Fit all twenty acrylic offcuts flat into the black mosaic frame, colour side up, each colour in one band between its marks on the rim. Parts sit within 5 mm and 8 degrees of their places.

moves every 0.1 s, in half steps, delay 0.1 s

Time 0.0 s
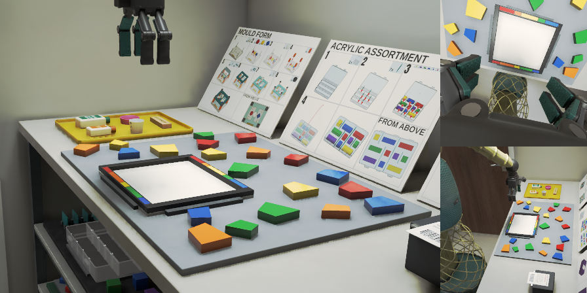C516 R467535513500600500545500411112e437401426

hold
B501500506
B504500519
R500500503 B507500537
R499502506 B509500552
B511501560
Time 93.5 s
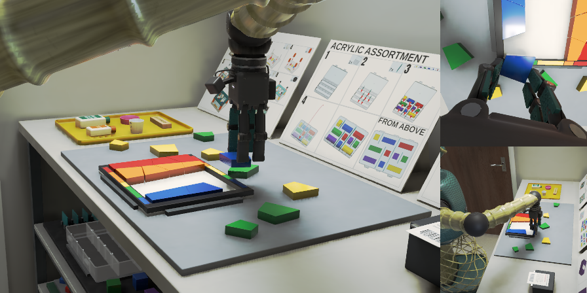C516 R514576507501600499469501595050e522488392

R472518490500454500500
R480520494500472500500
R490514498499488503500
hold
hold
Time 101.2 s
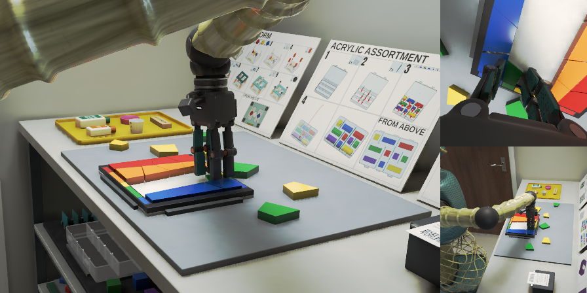C516 R501587513506599489443512581041e522490408

R502500495
R505500491
hold
R502496499
R499486503
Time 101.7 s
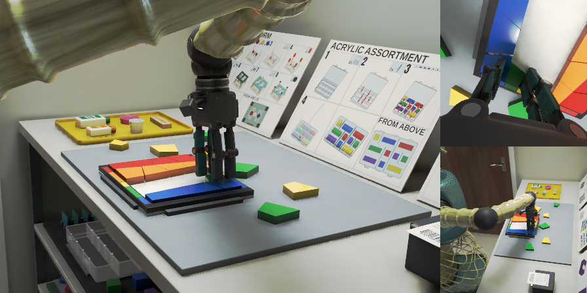C516 R502587511506599490443512581042e522490407

R497472508
R494462522502502499500
R495460544502504499512
R494472572503506501500e491494559
R492484597503508501500e487502582
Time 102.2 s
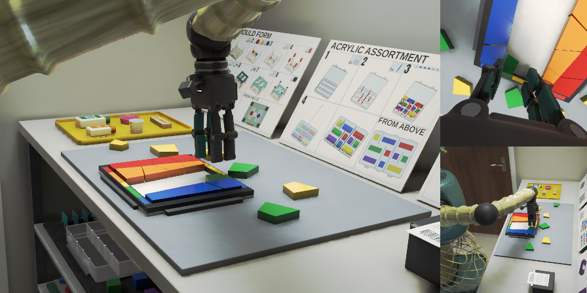C516 R501579516507599490444512582044e520486410

R492496617505510502500e483510601
R490498628505512502500e477512608
R489500631505512502500e472516610
R489500631507512501500e466518608
R491500630507512501500e464524607
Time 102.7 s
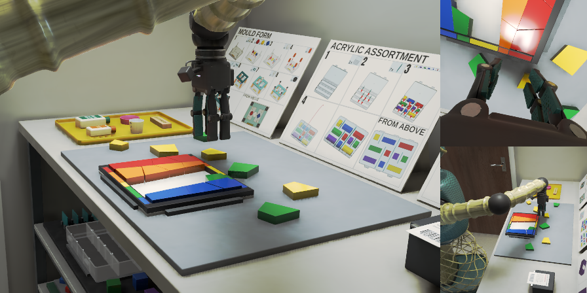C516 R499577551503600493453507588053e514488437

R491498630507512501500e457526608
R492500632507512501500e451530608
R491502630507512501500e446534606
R493506619506510499500e446538597
R493510599506508499500e451538582
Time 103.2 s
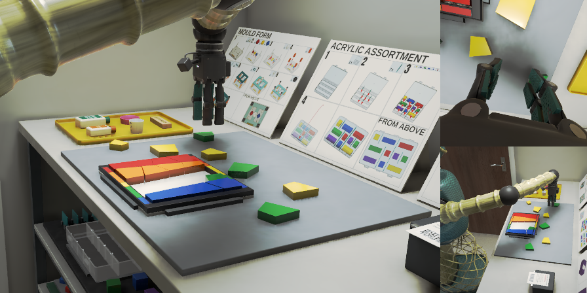C516 R496577586501600497463503593053e502496467

R495516574504506500500e460534559
R497520547504504500500
R499516522
hold
hold
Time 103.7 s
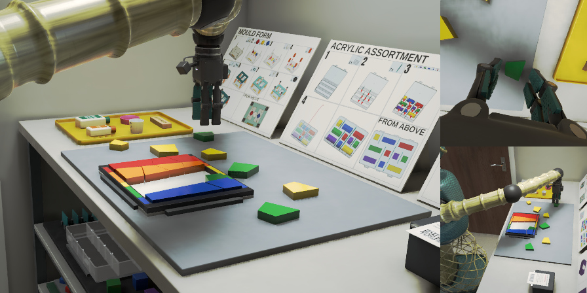C516 R495581601500600499466500594053e492504482

R502498499
R502504499
R502522499499502498500
R502540499
R500540500
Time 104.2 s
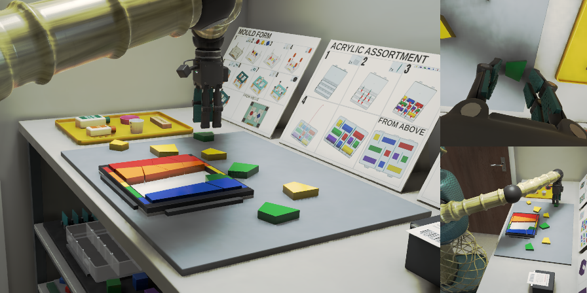C516 R496584600501600500467501594053e492505482

R500526500
R500512500
R500504500500500500477
R500500500
hold
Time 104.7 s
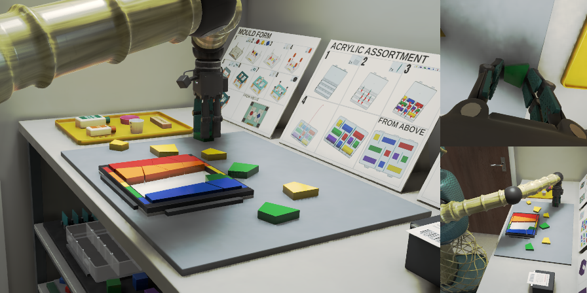C516 R496589601501600500467501594041e492508483

R499498498
hold
hold
R500500500
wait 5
R499500498
hold
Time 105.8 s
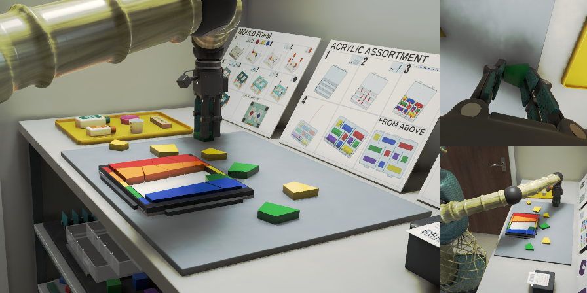C516 R496589600501600500467501594040e493508483

hold
R500498500
hold
R500488500
R498470501e500492496
R498458490
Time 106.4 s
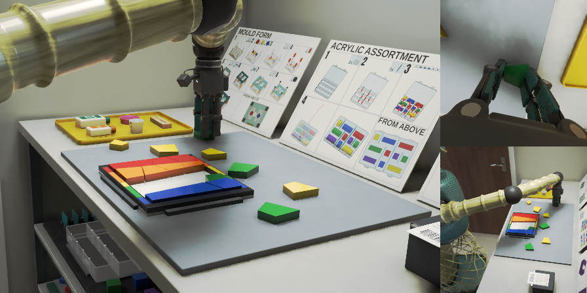C516 R496587600501600500467501594040e493507482

R497456473
R497456449500498500500
R497460423
R497472403499496503500e554462409
R497484388499496503500e557466399
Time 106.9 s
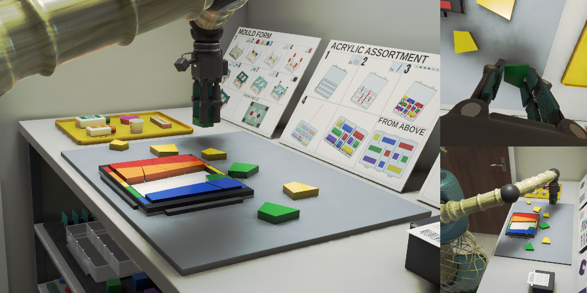C516 R495576587502600500466500594040e498497471

R498494381499496503500e553470396
R496498380498496501500e547474397
R496500380496496502500e541478397
R497500382496496502500e534482398
R497502382e531486395
